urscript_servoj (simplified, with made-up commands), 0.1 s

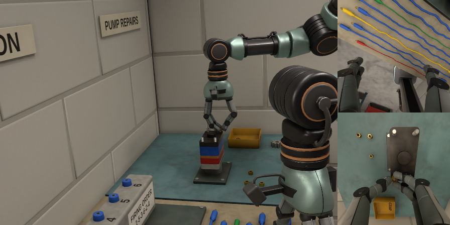R joints 7 36 83 36 -91 19, 445 -470 141, 0 0 -100, 92 -39 0, 1, tips 0 -12 145, 12 7 146, -12 4 145. L joints 24 0 77 0 -101 90, 545 236 163, 0 0 -100, 0 -100 0, 126, tips 0 75 145, 12 -74 147, -12 -74 147. Torso joints 897. Base. Camera 789 687 521, -15 -95 -26, -98 18 -8
right: servoj([0.1151, 0.6366, 1.4547, 0.6285, -1.5920, 0.3369])
right: rq_move(254)
right: set_thumb([0.000, -0.012, 0.145])
right: set_index([0.012, 0.007, 0.146])
right: set_middle([-0.012, 0.004, 0.145])
left: servoj([0.4182, -0.0011, 1.3493, -0.0025, -1.7670, 1.5708])
left: rq_move(0)
left: set_thumb([0.000, 0.075, 0.145])
left: set_index([0.012, -0.074, 0.147])
left: set_middle([-0.012, -0.074, 0.147])
set_torso([0.897])
set_base([0.000, 0.000, 0.0000])

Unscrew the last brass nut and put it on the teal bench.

right: servoj([0.1152, 0.6385, 1.4552, 0.6307, -1.5922, -0.1697])
right: rq_move(255)
right: set_thumb([0.000, -0.002, 0.140])
right: set_index([0.012, -0.002, 0.142])
right: set_middle([-0.012, -0.002, 0.143])
